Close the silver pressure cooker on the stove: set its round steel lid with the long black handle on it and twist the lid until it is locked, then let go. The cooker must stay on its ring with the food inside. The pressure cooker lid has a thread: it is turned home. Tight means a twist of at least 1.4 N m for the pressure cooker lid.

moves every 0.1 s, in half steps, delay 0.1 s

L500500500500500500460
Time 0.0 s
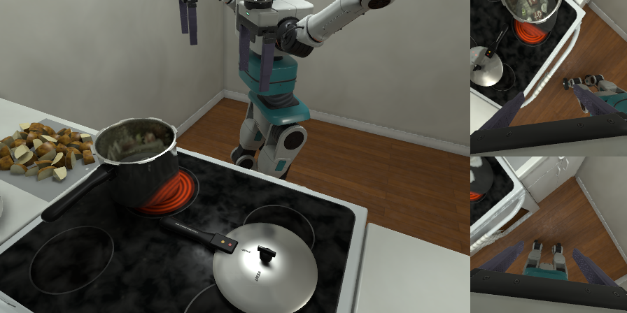C538 R463588525500600500467500594128e458533599 L516586435500600500468500595128e588532450

L497498481499502506460
L493494456499502513460
L493494427496504520500
L492494403493506525500
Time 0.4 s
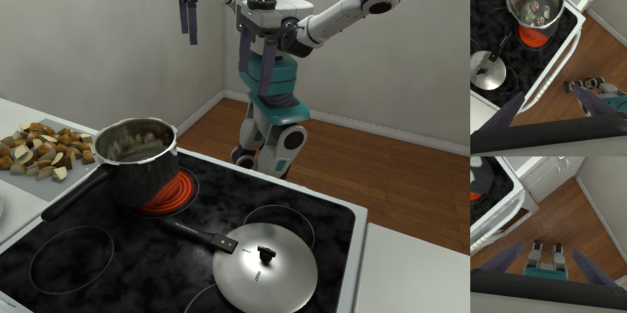C538 R463588525500600500467500594128e458533599 L515585426491600499470498595111e591537447

L495500391491506525460e517546477
L500508389490506522470e511544479
L502516390489506519500e506544476
L503526392490506518500e500544476
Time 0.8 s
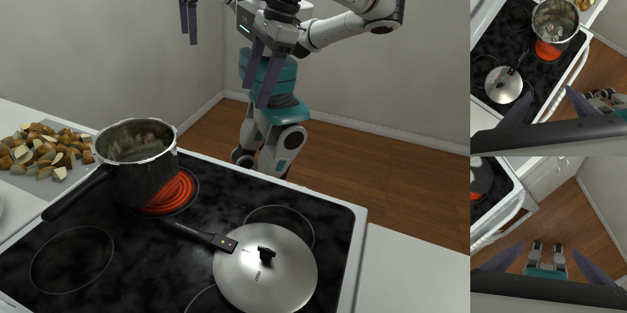C538 R463588525500600500467500594128e458533599 L514586405475597495474498597086e593545443

L503538394490506513500e493542475
L503546399491508511500e487540475
L499554403491510507500
L493564410490510502500
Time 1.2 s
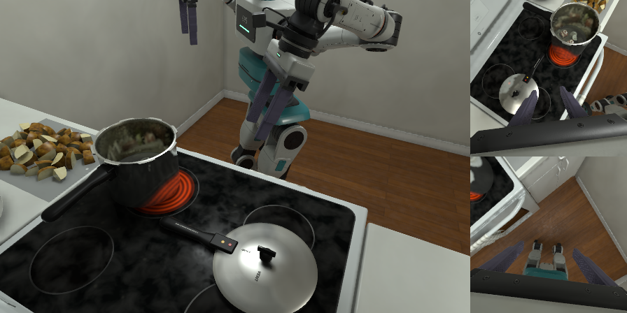C538 R463588525500600500467500594128e458533599 L515595382465593492480501598060e591555437

L488566423491510500500
L484564436490512498500
L482558446491514496500
L481552459494512493500
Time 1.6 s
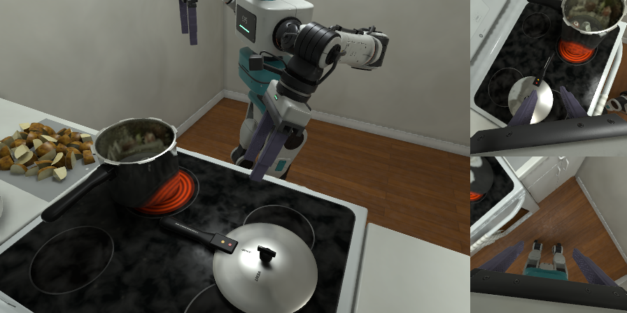C538 R463588525500600500467500594128e458533599 L512609367464593490489507599060e584564431

L482546470495512491500
L480538476494512493500
L479536478494512493500
L475540476493514491500
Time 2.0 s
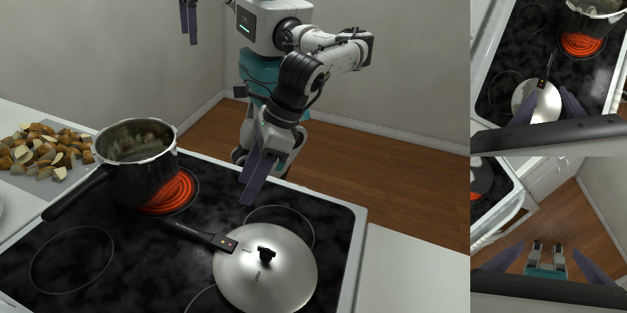C538 R463588525500600500467500594128e458533599 L508619360468594490499510599060e574564428

L468546477492520488500
L462550481491524485500e420484498
L458548486490526483500
L457544488489528480500
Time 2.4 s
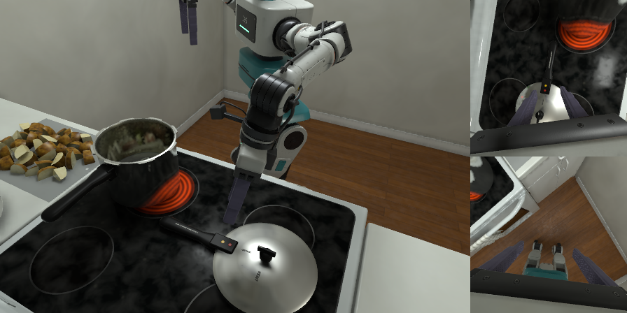C538 R463588525500600500467500594128e458533599 L501629356477597489516515598060e559560427

L459540493490528478500
L465532496492526479500
L473520497492522483500
L481512498494516489500
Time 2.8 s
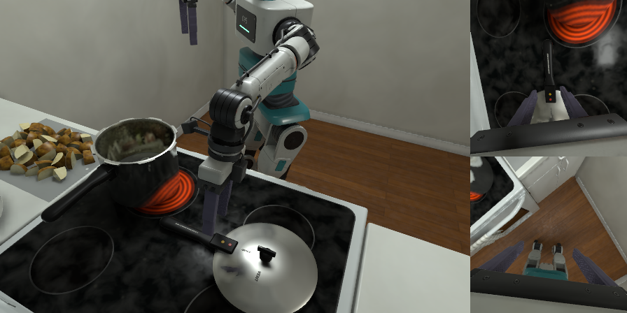C538 R463588525500600500467500594128e458533599 L493636355490599486538517591060e541563428

L492506499
hold
L500500500
hold
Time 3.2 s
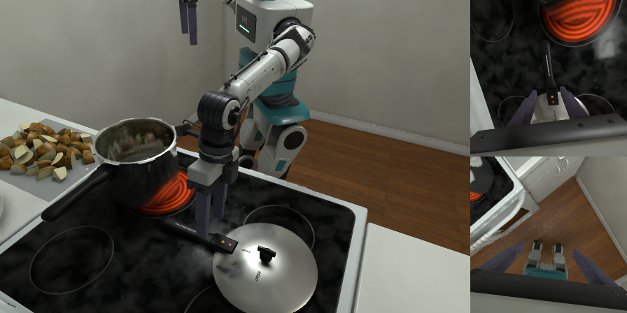C538 R463588525500600500467500594128e458533599 L491638355492599485543517588060e536565428

L500502500498500499494
L503510497497500501500
L507520494497500501500
L507536494495500502500
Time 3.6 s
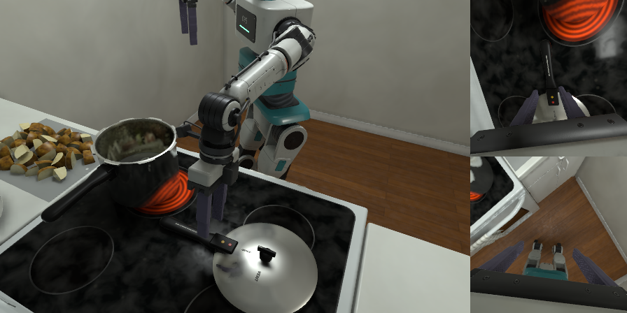C538 R463588525500600500467500594128e458533599 L491639354492598484543518588054e537564428

L503550497495500502500
L500546500
L500538500
L498526499
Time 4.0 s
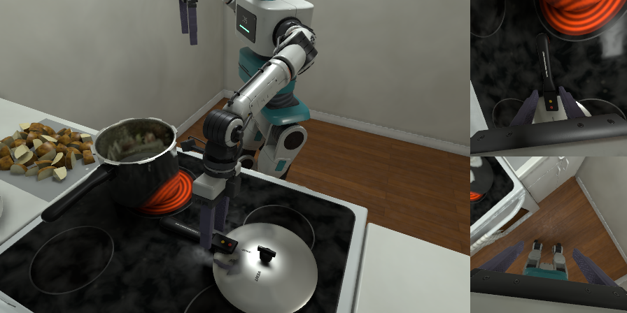C538 R463588525500600500467500594128e458533599 L492648354491598481543521588054e540566427

L500516500
L500508500
hold
hold
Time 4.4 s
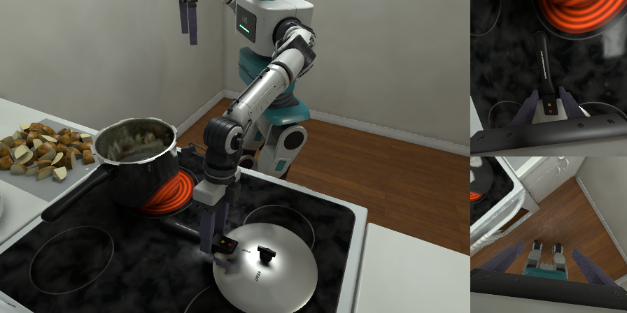C538 R463588525500600500467500594128e458533599 L492652354491598481543521588054e539568427

L500498500500500500460
L500498500500500500460
L500500500500500500460
L500500500500500500460
hold
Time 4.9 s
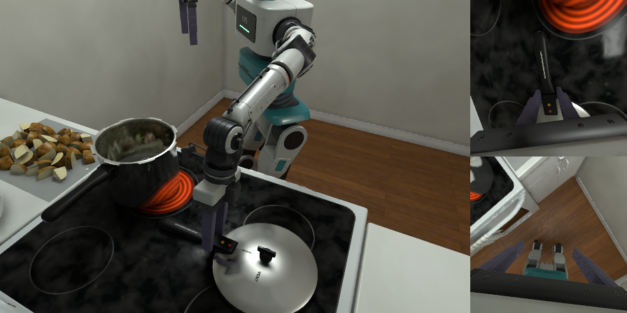C538 R463588525500600500467500594128e458533599 L492651354491598481543521588040e539568427

L502500505500494500500
L505500509500490500500
L508500512500484500500
L510500517500478500500
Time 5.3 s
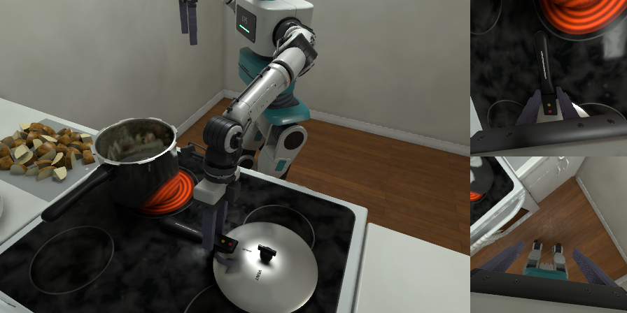C538 R463588525500600500467500594128e458533599 L492651355492598481540521589040e540567427

L513500521500474500500
L513500521500474500500
L512498518500474500500
L511498520500474500500e503478503
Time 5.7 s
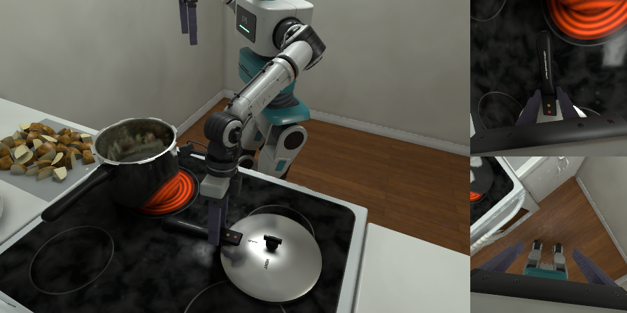C538 R463588525500600500467500594128e458533599 L495652358495598479524522595040e544563427

L511498520501476498500
L510498517501478498500
L508498512500484500500
L505498509500488500516
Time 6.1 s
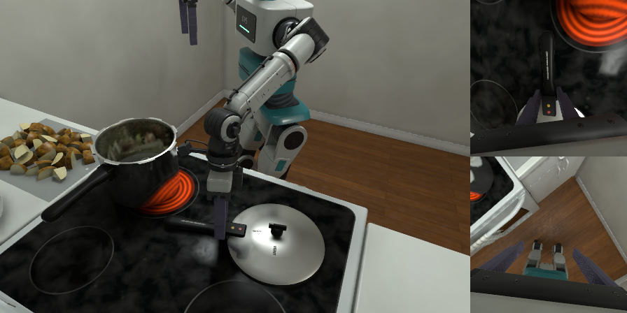C538 R463588525500600500467500594128e458533599 L497652362499598479507521598040e546559428

L502498505
L501498503
hold
hold
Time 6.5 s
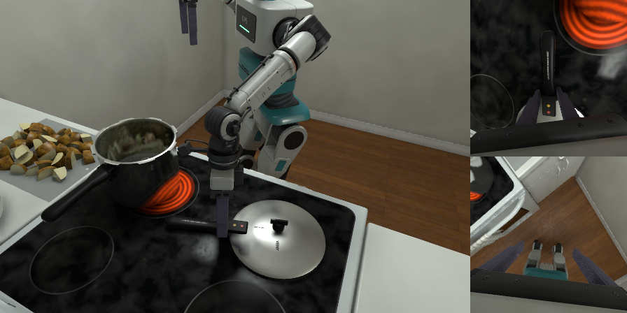C538 R463588525500600500467500594128e458533599 L498652364500598479502521598048e546558428

hold
L500498500
L499490502
L500480504
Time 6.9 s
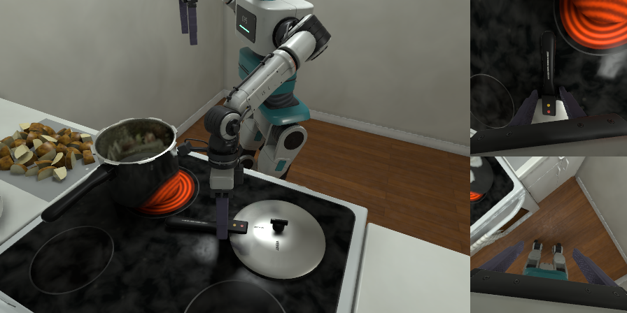C538 R463588525500600500467500594128e458533599 L498651364500598479502521598056e546558428

L501472507
L500466509
L499468506
L500474504
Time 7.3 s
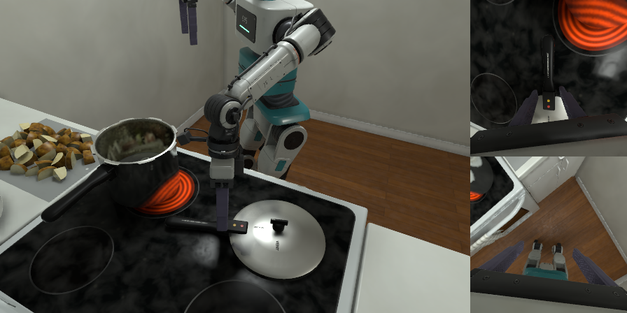C538 R463588525500600500467500594128e458533599 L498645365500598479502521598056e548555429

L501486503
hold
hold
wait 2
L503496497501500503500
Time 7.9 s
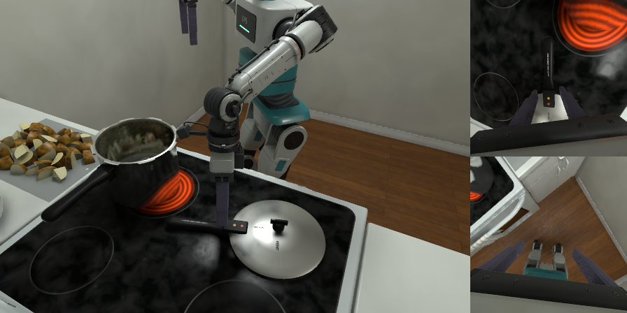C538 R463588525500600500467500594128e458533599 L498642366500598479502521598056e549553429

L509490495500502504500
L517484492501504507500e538510493
L520480489502506510500e552522490
L523480486503506512500e561534490
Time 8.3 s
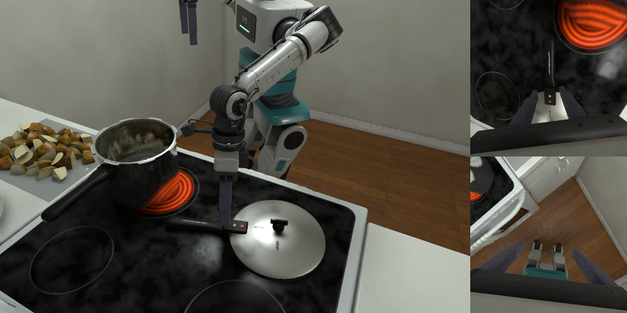C538 R463588525500600500467500594128e458533599 L500640365497598480503520598056e554554429

L525480487504508515500e566546489
L524482489503508519500e570552494
L522486490502508520500e565564496
L518492493502510520500e553580495
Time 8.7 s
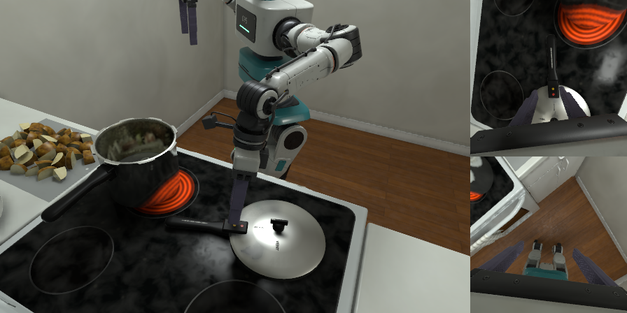C538 R463588525500600500467500594128e458533599 L505635362484597482506519598056e568563427

L513500495502510520500e538588497
L504506500502508520500e526592500
L497508503503508519500e509588504
L493512506503508519500e499582506
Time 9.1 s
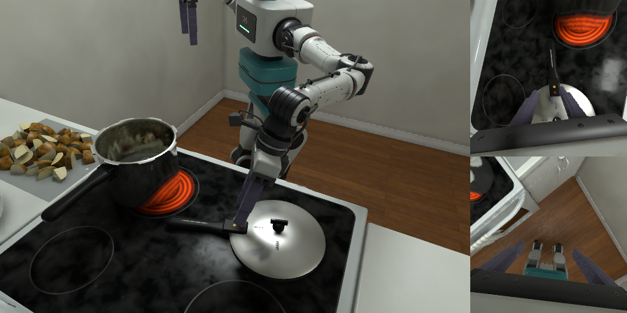C538 R463588525500600500467500594128e458533599 L507634361467593486510518598056e578582427

L483512508503508519500e490576509
L483514510503506514500e485562509
L483510510502504510500e482548507
L486508507501502507500e484536506
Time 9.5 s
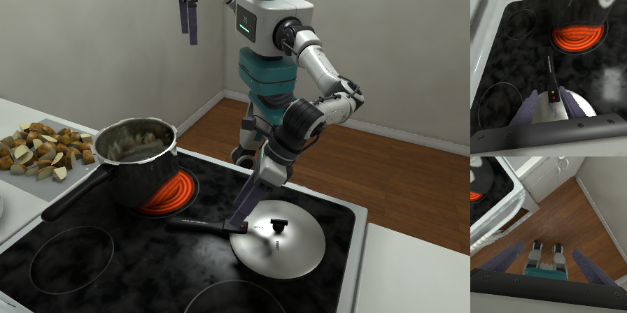C538 R463588525500600500467500594128e458533599 L505637362454588490513518598056e576599429

L491504505500502504500e489522504
hold
hold
L501506498507500499496
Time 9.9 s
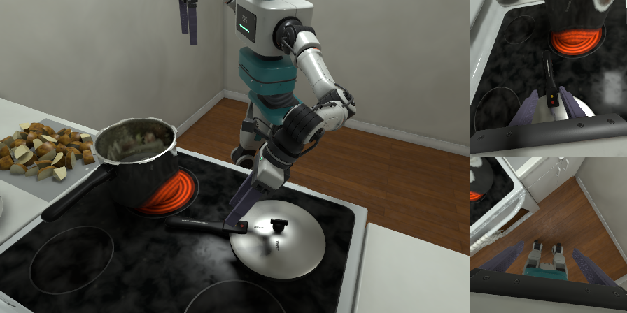C538 R463588525500600500467500594128e458533599 L503638363451587491514518597056e574604429

L504514495514500497500
L506520496520500498500
L506524501523500497500
L504528502518498499500
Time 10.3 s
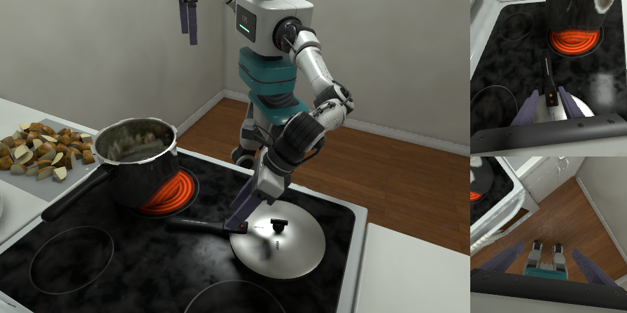C538 R463588525500600500467500594128e458533599 L503641363452588500515508599052e570600427

L502530501
L500528500501500498500
L500520500
L498512499
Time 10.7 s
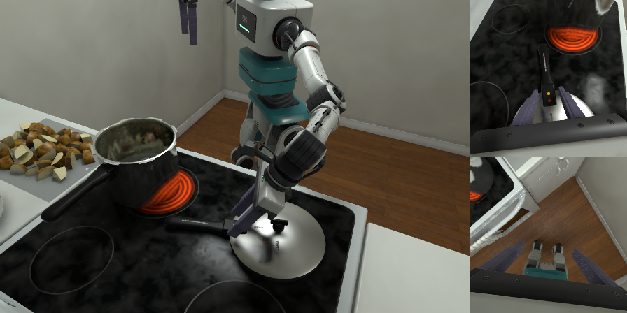C538 R463588525500600500467500594128e458533599 L504647363452588507514499599052e565600427

hold
hold
L500500500500500500460
L500500500500500500460
L502500501500500500460
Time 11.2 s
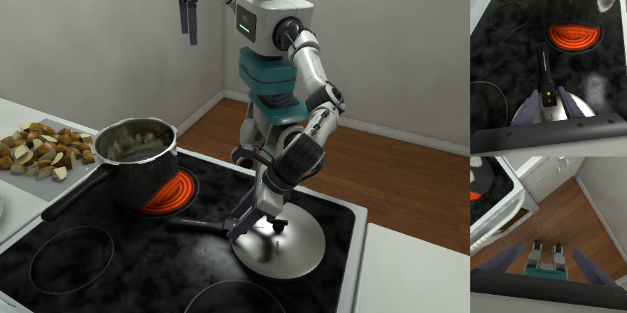C538 R463588525500600500467500594128e458533599 L504649363453588507514500599052e565600427

L502500501500500500460
L500502500500500500490
L500502500500500500490
L500500500500500500490
L500496500
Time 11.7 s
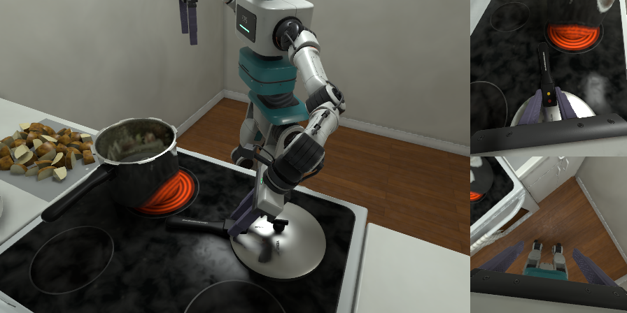C538 R463588525500600500467500594128e458533599 L504648363453588507514500599035e565601427

L500490500
L500480500
L500468500
L500462500
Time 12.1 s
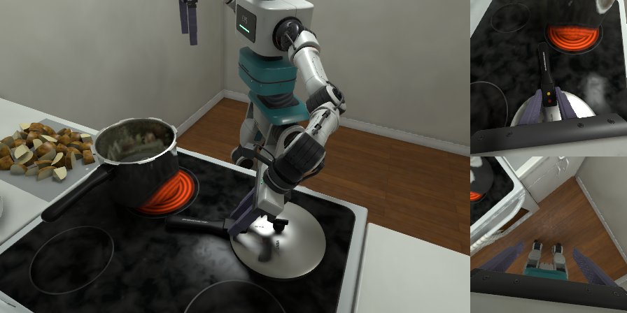C538 R463588525500600500467500594128e458533599 L504647363452587507514500599035e565600427

L503458499
L504462500
L502468501
L501482503
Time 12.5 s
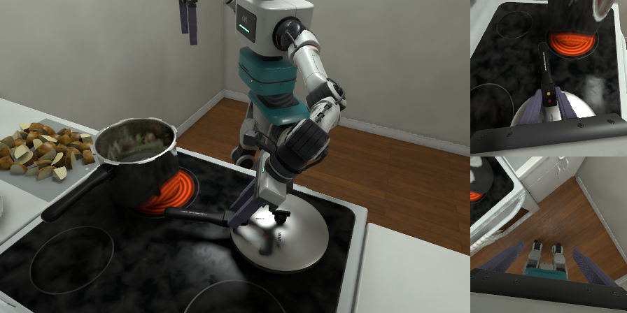C538 R463588525500600500467500594128e458533599 L504639363452587507514500599035e565597426

L502492501499500497500
hold
hold
hold
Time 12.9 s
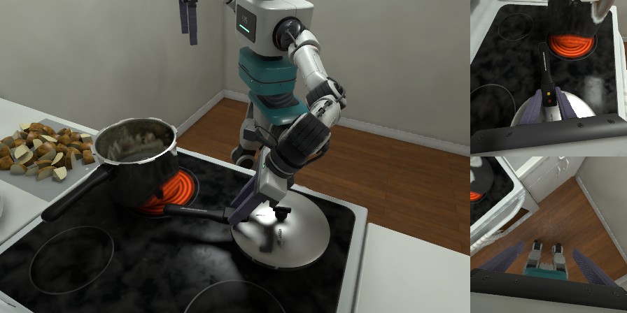C538 R463588525500600500467500594128e458533599 L504637363452588507514500599035e564596426

hold
L501498503
L500496504
L501496503
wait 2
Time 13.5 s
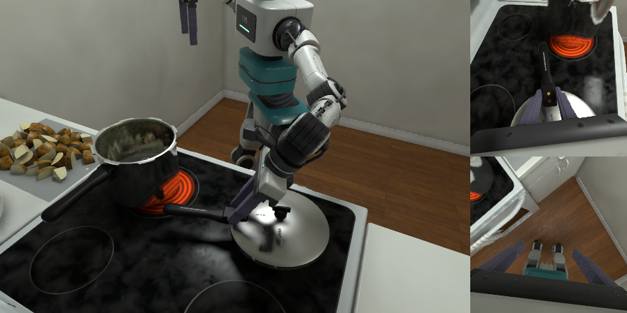C538 R463588525500600500467500594128e458533599 L504637363452588507514500599035e565596426

L501496503
L494486504499496497500
L486472507499490497500
L478456510499486497500
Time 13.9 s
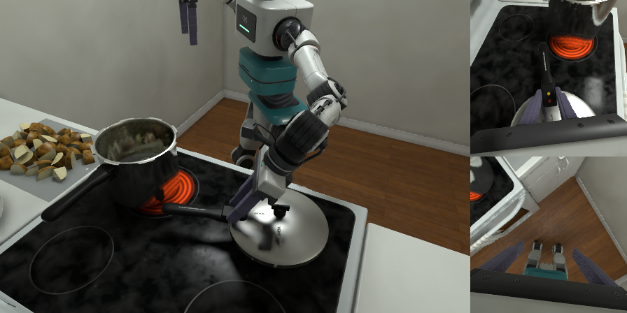C538 R463588525500600500467500594128e458533599 L503636363452588506512500599035e565596426

L472442514501482498500
L462430516501476498500e503484499
L455422518501470498500e495482498
L453420519500468500500e477490499
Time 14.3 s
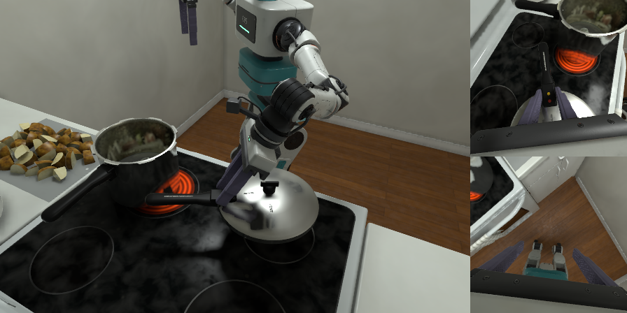C538 R463588525500600500467500594128e458533599 L495623366453588498495500600035e565594425

L451422518500466500500
L450432515501466498500
L451442513500466500500
L451454513500464500500
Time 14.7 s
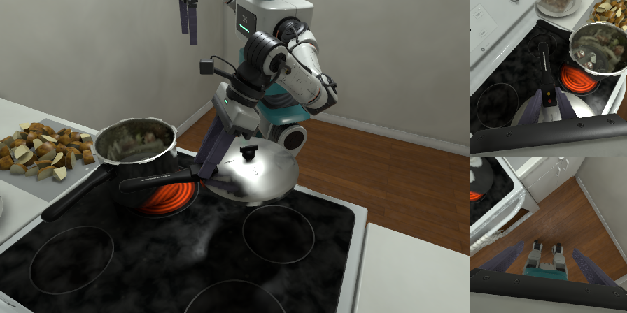C538 R463588525500600500467500594128e458533599 L484608369455588485469500595035e557592425

L453466512500464500500
L453478512500466500500
L456490511501466498500
L458496510501466498500
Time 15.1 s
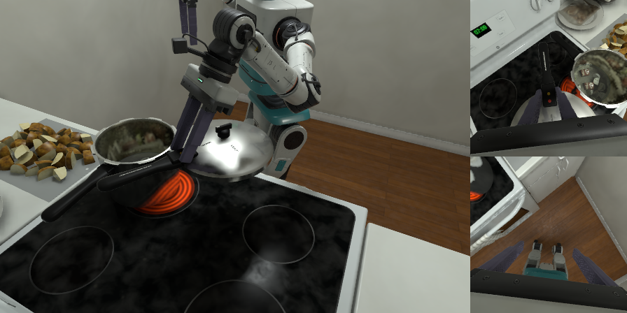C538 R463588525500600500467500594128e458533599 L474602372460588473444500583035e547591425

L458498510500466500500
L458498510500466500500
L460498511501464498500
L460496511503464499500
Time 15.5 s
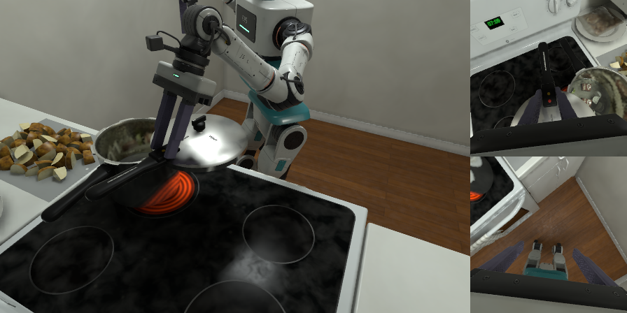C538 R463588525500600500467500594128e458533599 L464602374469588463424500565035e536591427

L460496511503466499500
L460498511501466498500
L460498511500466500500
L460496511500466500500
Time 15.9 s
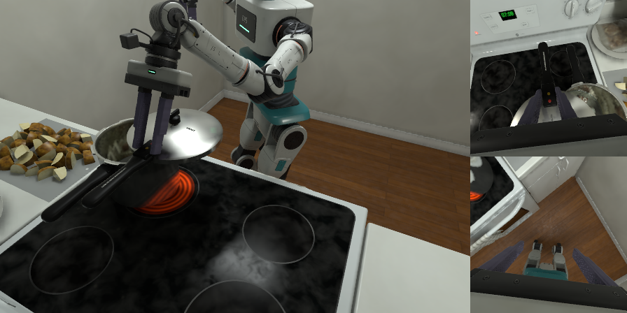C538 R463588525500600500467500594128e458533599 L455602376481588456409500541035e524588432

L462496512502466501500
L461500514502466501500
L464506513501470498500
L469510511501474498500
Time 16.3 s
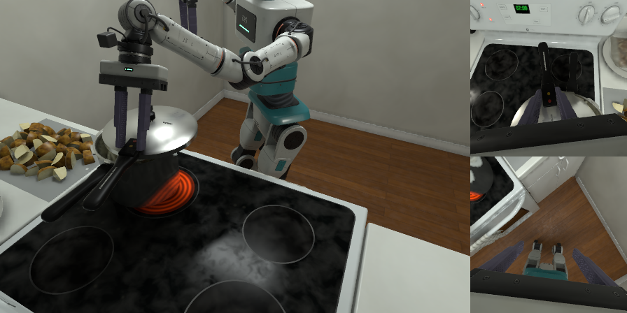C538 R463588525500600500467500594128e458533599 L447602378492588452401500516035e511582439

L474510509502480501500
L482508507502486501500
L489506506502490501500
L496502505502494501500
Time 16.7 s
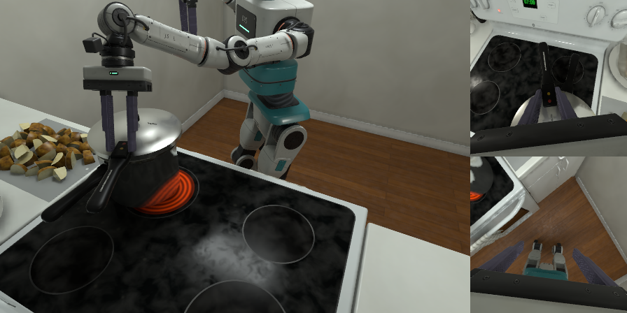C538 R463588525500600500467500594128e458533599 L442605379500587451400501501035e502575447

hold
hold
L501498503504500502500
hold
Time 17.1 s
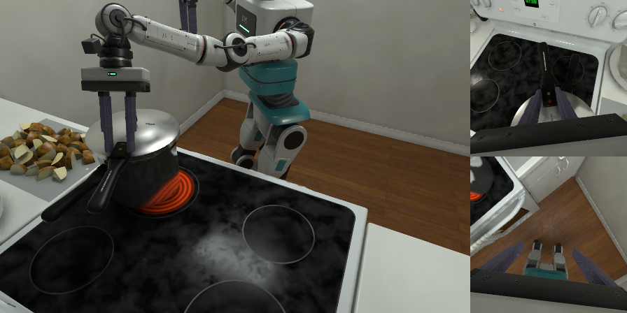C538 R463588525500600500467500594128e458533599 L441606379500588452400500499035e500574448

L503500503
L503504503504500500500
L503510503
L500512504
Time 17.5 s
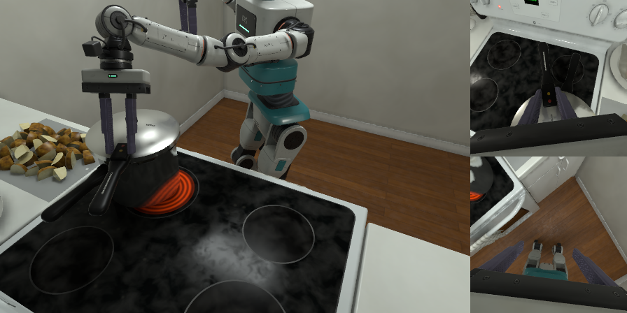C538 R463588525500600500467500594128e458533599 L441607379500588453400500499035e501574448

L503512503
L504508502
L503508503504500502500
L501508503
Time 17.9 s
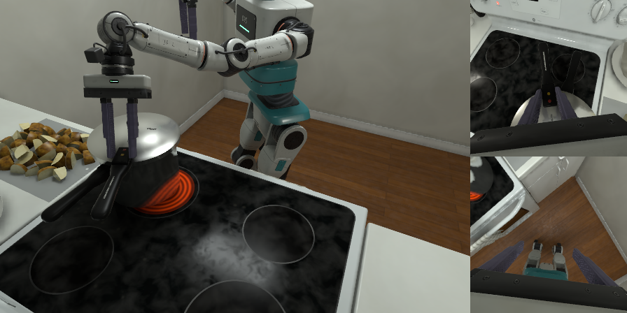C538 R463588525500600500467500594128e458533599 L441610379500588453400500499035e501577447

L501506503
L501504503
L501502503
hold
